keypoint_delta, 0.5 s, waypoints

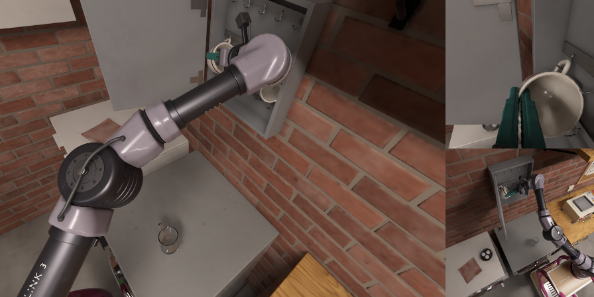R 1 281 630, -46 36 81, 89 17 43, 3. Camera 903, 8 72 69, 99 -11 0

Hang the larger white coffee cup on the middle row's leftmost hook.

R499507500478504487534506514
